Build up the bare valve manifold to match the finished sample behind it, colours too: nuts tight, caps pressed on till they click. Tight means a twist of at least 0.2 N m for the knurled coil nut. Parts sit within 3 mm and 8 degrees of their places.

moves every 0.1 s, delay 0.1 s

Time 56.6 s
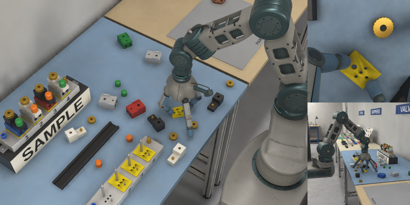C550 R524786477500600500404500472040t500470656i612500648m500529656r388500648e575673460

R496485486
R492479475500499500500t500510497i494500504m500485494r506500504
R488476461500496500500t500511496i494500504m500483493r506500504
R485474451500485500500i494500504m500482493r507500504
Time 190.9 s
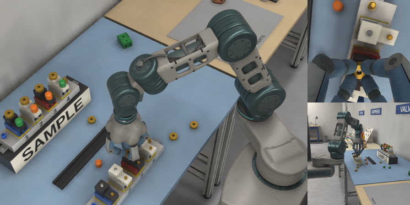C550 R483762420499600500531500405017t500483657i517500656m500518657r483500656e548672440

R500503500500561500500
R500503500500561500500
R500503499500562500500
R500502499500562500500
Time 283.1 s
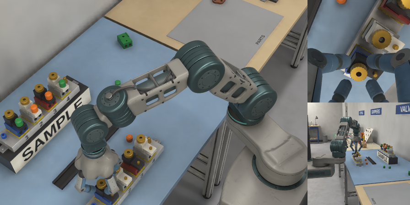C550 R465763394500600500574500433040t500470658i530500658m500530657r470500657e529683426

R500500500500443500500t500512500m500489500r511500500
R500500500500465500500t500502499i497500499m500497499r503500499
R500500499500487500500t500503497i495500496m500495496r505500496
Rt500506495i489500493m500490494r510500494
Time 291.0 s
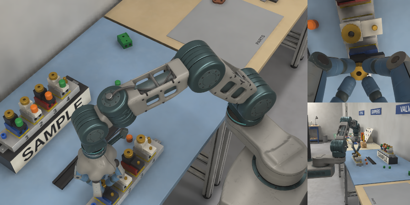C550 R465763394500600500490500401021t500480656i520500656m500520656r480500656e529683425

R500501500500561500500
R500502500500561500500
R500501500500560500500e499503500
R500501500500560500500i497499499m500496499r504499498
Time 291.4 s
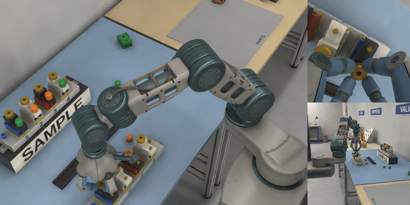C550 R465763394500600500416500446021t500480656i520500656m500520656r480500656e529682425

R500502500499561500500
R500501500499561500500
R500501500500560500500
R500501500500560500500
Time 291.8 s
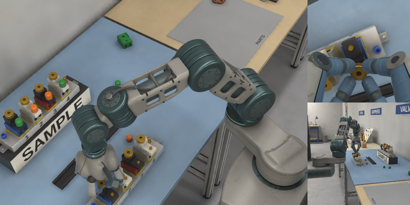C550 R466763394500600500405500533021t500480656i520500656m500520657r480500655e529682425

R500501500500560500500
R500501500500560500500e500501500
R500501500500561500500
R500501500500561500500t500502500i498499499m500497499r503499499
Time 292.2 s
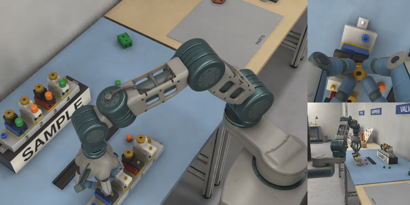C550 R466763394500600500466500594021t500480656i520500656m500520657r480500655e529681425

R500501500500560500500t500501500i499500500m500499500r501500500
R500501500500552500500t500499500i501500500m500501500r499500500
R500500500500511500500t500497500i503500500m500503500r497500500e500504501
R500500500500466500500t500495500i505500500m500505500r495500500
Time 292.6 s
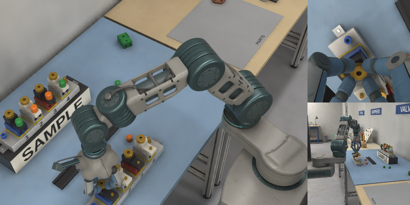C550 R466763394500600500551500586023t500479657i521500656m500521657r479500656e528681425

R500500500500443500500t500493500i508500501m500508500r492500501
R500499500500439500500t500494500i506500501
R500499500500440500500i504500501
R500500501499440500500t500498501r498500501
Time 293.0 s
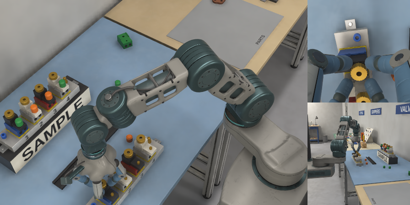C550 R465763394500600500484500599036t500473657i527500657m500528657r473500656e529682425

R500500500500439500500
R500500500500440500500r499500501e501504501
R500500499500440500500
R500500501500440500500
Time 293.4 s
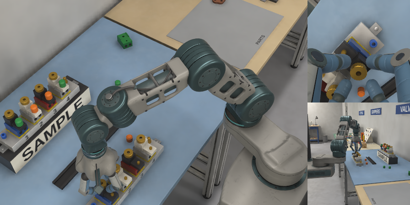C550 R465763394500600500413500549040t500471657i529500657m500530657r471500657e529682425

R500500500500439500500
R500500500500439500500
R500500500500440500500
R500500500501440500500
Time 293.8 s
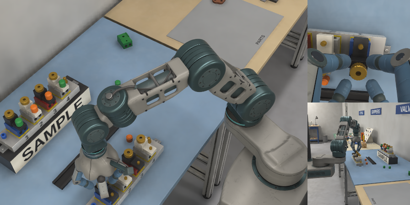C550 R465763394500600500407500462040t500471658i529500657m500530657r470500658e529682426

R501500500501440500500e500504499
R501500500500440500500
R500500500500440500500
R499500500500440500500
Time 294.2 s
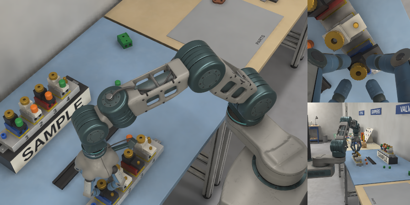C550 R466763394500600500472500404040t500471658i529500657m500530657r470500658e529683426

R500500499500440500500
R501499500500440500500
R500499500500439500500
R500500500500439500500t500506500i495500501m500495501r507500500e500503500
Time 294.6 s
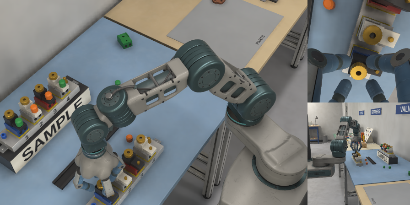C550 R466763394500600500557500418040t500471658i529500657m500530657r470500658e529682426

R500501500500440501500t500512500i489500501m500489501r513500500
R501500500500444501500t500512500i488500500m500489500
R500499500500465500500t500502499i497500499m500497499r504500499
R500500500500487500500t500504497i494500496m500495497r507500496
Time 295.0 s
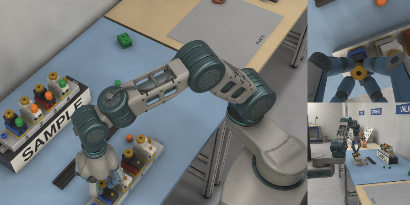C550 R466763394500600500600500491024t500479658i522500658m500522658r479500658e529683426

Rt500507495i488500493m500489494r512500493
Rt500509495i485500492m500486493r515500492
R500500500500505500500t500508496i486500493m500488494
R500500500500525500500t500507497i487500494m500489495r512500494
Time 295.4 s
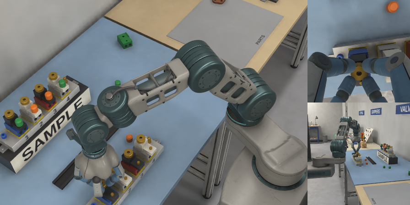C550 R465763394500600500600500503020t500481656i520500657m500520656r481500657e529683426

R500501500500547500500t500502500i494500497m500496498r506500497
R500501500500558500500t500501500i495500498r505500498e500502500
R500501500500561500500
R501501500500561500500
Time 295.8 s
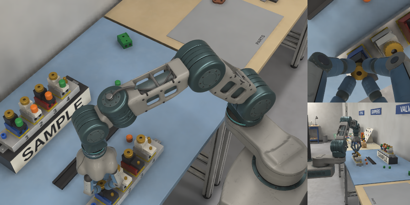C550 R465763394499600500585500448021t500480656i521500657m500521656r480500657e529683426

R500501500500560499500
R500501500500560499500
R501501500500561500500e500501500
R501501500500561500500
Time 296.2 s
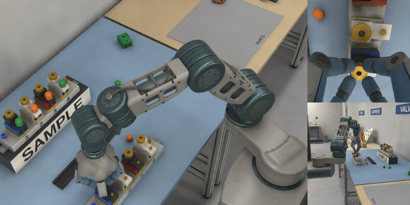C550 R465763394500600500512500401022t500480656i521500657m500521656r480500657e529682425

R500501500500560500500
R500501500500560500500
R500501500500560500500
R500501500499560500500m500497499r506500497e500501502
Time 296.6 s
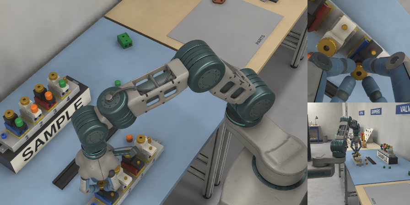C550 R465763394500600501430500429022t500480656i521500657m500521656r480500657e529682425

R500501499499561500500
R500500500500561500500
R500501500500560500500
R500501500500560500500e500502501
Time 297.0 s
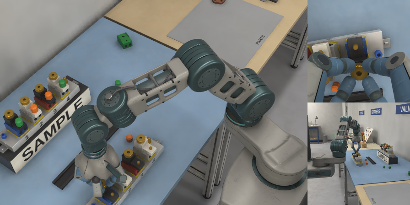C550 R466763394500600500401500511022t500480656i521500657m500521656r480500657e528682425

R500500500500560500500
R500500500500561500500
R500501500500561501500
R500500500500560501500
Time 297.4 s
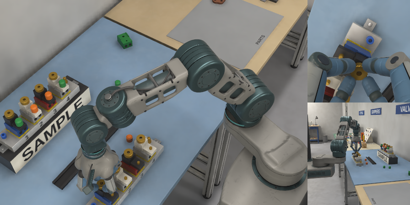C550 R466763394501600500446500584022t500480656i521500657m500521657r480500657e528682425

R500500500500560500500i496500498r505500498
R500501500500560500500t500501500i498500500m500499500r502500500e499502500
R500500500500552500500t500499500i501500500m500501500r499500500
R500499500500511500500t500496500i503500500m500503500r497500500
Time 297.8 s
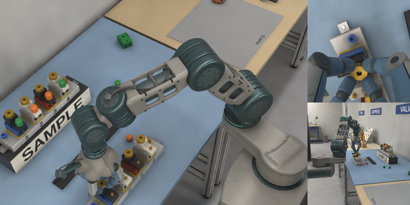C550 R466763394500600500532500595022t500480656i521500657m500521657r480500657e528681425

R500499500500466500500t500495500i505500500m500505500r495500500
R500499500500444500500t500492500i507500500m500508500r492500500
R500499500500440500500m500506500
R500500500500440500500t500496501
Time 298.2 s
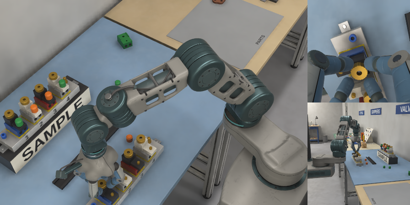C550 R466763394500600500507500600032t500475657i526500657m500526657r475500657e529681425

R500500500500439500500m500501501e501505501
R500500500500439500500
R500500501500440500500
R500500500500440500500
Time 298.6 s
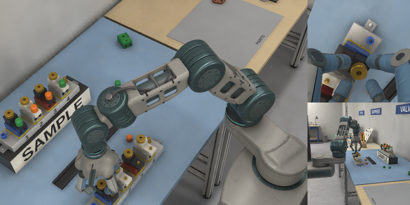C550 R466763394500600500426500567040t500471657i529500657m500529657r471500657e529682425

R500500500500440500500
R500500500500440500500
R500500500500439499500
R500500500500439499500e500503501
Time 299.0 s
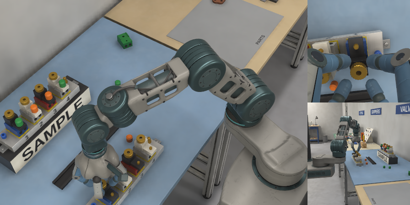C550 R466763394500600500401500485040t500471658i529500657m500529658r471500657e529682425

R500500500500440500500
R500500500500440501500
R500500500500440500500
R500500500500440500500
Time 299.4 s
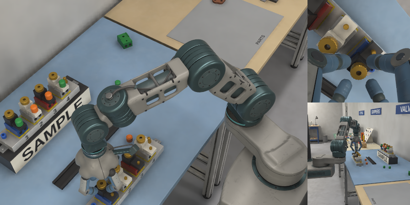C550 R465763394500600500461500408040t500471658i529500657m500529658r471500657e529682426

R500500500500440500500
R500499500500440500500e501504501
R500500500500440500500
R501500500500440501500
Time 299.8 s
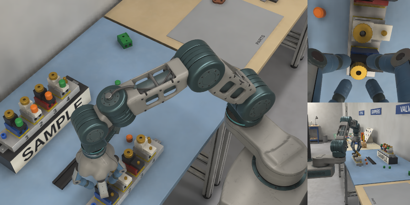C550 R465763394500600500537499407040t500471658i529500657m500529658r471500657e529683426

R501500500500439501500t500506500i494500500m500493500r505500500
R500500500500439500500t500512500i488500500m500487500r511500500
R499500500500444500500t500512500r511500500
R499500500500465500500t500506500i495500500m500494499r506500500
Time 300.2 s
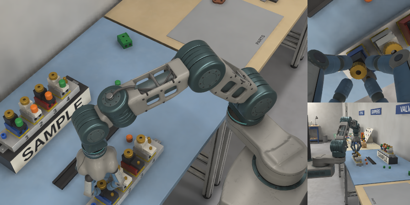C550 R466763394500600500596500472029t500476658i525500657m500524658r475500657e529683426

R501500500500487500500t500499499i500500499m500499499
Rt500505497i493500497m500491496r505500497
R500500500t500510495i487500494m500486493r511500494
R500500500500505500500t500513494i483500492m500482491r515500492
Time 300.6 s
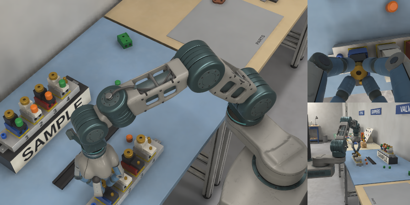C550 R466763394500600500600500503023t500479658i521500657m500521658r480500658e529683426

R500501500500525501500t500512495r514500493
R500503500500547500500t500505498i493500497m500490496r505500498e501503501
R500504500500559500500i498500499m500496499r501500500
R500504500500561499500i497500499m500495498r502500499
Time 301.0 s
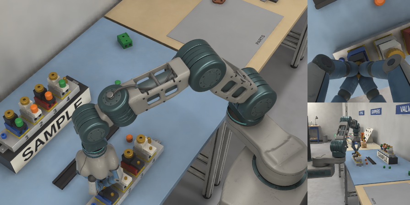C550 R466762394500600499595500468008t500486655i514500655m500513655r486500654e529683426

R500504500500561499500t500502499i496500498m500494497r504500498
R500504500501561499500t500503499i494500498m500493497r505500498
R500504500501562500500t500504499i493500497m500492496r506500497e499504498
R500504500500562500500t500505498i492500496m500490495r507500496e500502500
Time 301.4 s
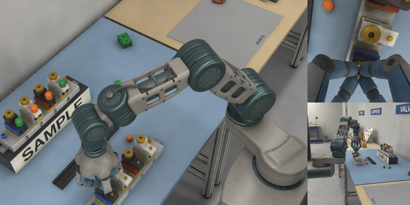C550 R466762394500600500535500406008t500486655i514500655m500513655r486500654e529682425

R500504500500561500500i491500495m500489494r508500496e500501500
R500504500500561499500t500506497i490500494m500488494r509500495
R500504500500561500500i489500494m500487493r511500495
R500504500500561500500t500507496i488500493m500486492r512500494
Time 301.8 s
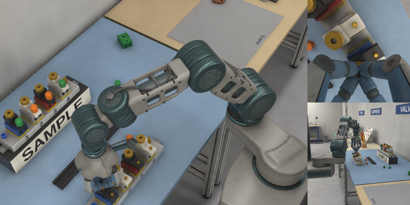C550 R466762394500600500448500415008t500486655i513500655m500513655r486500654e529683425

R500504500500562500500t500508495i487500492m500485491r513500492
R500504500500562500500t500509495i485500492m500484491r514500492
R500504500499562500500t500510495i484500491m500483490r515500491
R500504500499562500500i484500490m500481489r517500490e500503502
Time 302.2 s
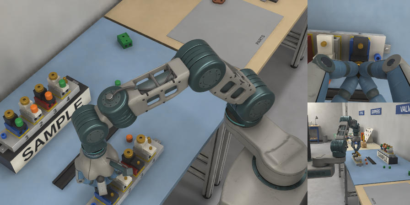C550 R465762394500600501401500487008t500486655i513500655m500513655r486500655e529682425

R501505500500562499500t500512494i483500489m500480488r518500489
R501505500500562499500t500512493i482500488m500480487r519500488
R501505500500563500500t500513492i481500487m500478486r520500487
R501505500500562500500t500514492i480500487m500477485r521500486
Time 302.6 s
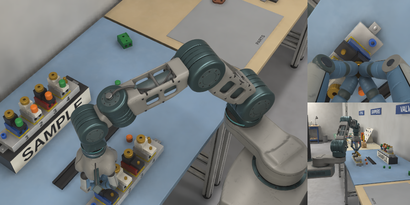C550 R465762394500600500428500569008t500486655i513500654m500513655r485500655e529682425

R501505500500562500500i479500486r522500486
R501505500500562499500t500515491i478500485m500475484r523500485e498502500
R501505500500555499500t500516491i477500485m500474483r524500484e499504501
R501505500500546500500t500516490i476500483m500473482r525500483
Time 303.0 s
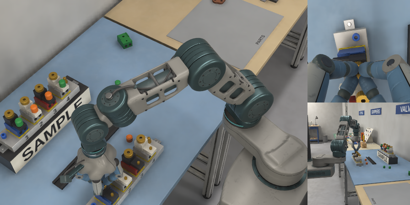C550 R465762394500600500508500600008t500486655i513500654m500513655r485500655e529681425

R501505499500536500500t500517490i475500483m500472481r526500482
R501505499500528500500t500518489i474500481m500472480r527500481
R501505499500517500500
hold
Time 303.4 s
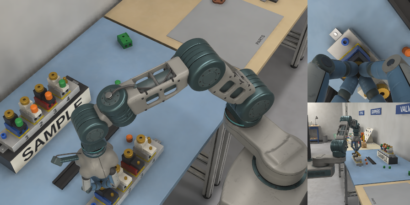C550 R465762394500600500558500582008t500486655i513500654m500513655r486500655e529681425

hold
R500501499i474500482r526500482
R500498499t500510493i483500488m500481487r518500488
Rt500496499i501500498m500501497r500500498
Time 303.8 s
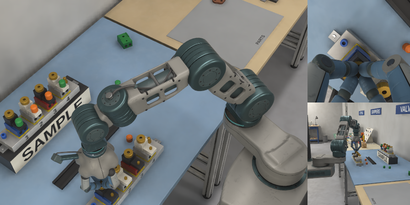C550 R465762394500600500561500579008t500486655i513500654m500513655r486500655e529681425

Rt500486503i515500503m500515502r486500503
R500497499t500484503i518500503m500518503r483500503
Rt500487503i516500504
Rt500495501i507500502m500507502r493500502
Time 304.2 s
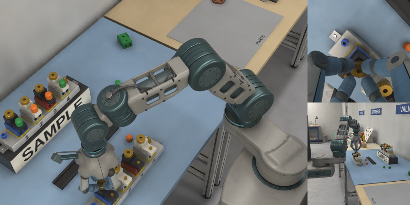C550 R466761394500600500562500578034t500473657i526500656m500526656r474500657e529681425

hold
R500501501
Rr501500500
hold
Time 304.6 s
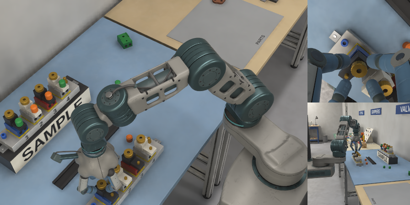C550 R465761394500600500563500578041t500470658i530500658m500530658r470500658e529681425

hold
R501493500
R501487500
R500490500
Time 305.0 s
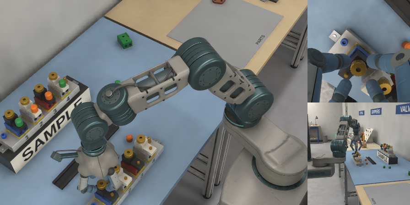C550 R466760394500600500563500578041t500470658i530500658m500530658r470500658e529681425

hold
R500500500
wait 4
R500500499
hold
